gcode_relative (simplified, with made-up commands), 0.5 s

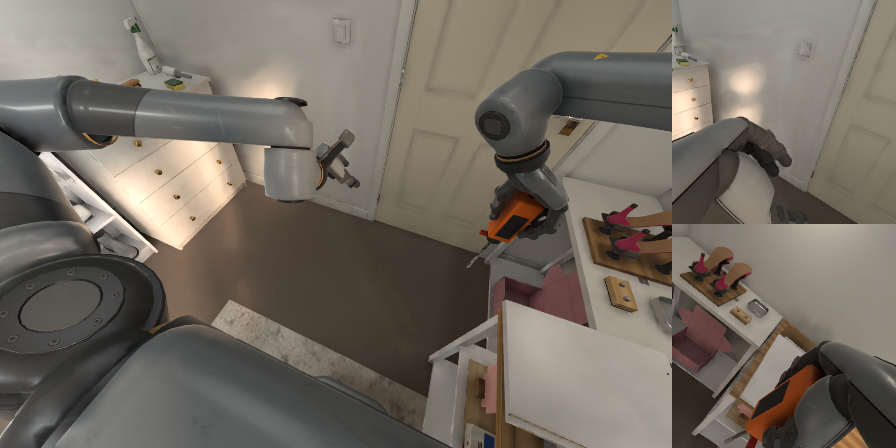R 525 -169 1132, -1 2 -100, -2 -100 -2, 36, tips 17 21 123, 26 73 125, 6 74 124, -14 66 121. L 524 169 1136, 52 -48 -71, -68 -74 0, 49, tips 17 -14 124, 27 -80 125, 6 -80 125, -16 -81 121. Base. Head 23 51. Camera 124 29 1483, 58 24 -78, 39 -92 0

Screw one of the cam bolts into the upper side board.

T1 G91 G1 X0.0 Y0.0 Z0.0 A0.0 B0.0 C0.0 S21.2
T2 G91 G1 X0.0 Y0.0 Z0.0 A0.0 B0.0 C0.0 S49.1
M100 (base) 28.9 0.0 -0.3
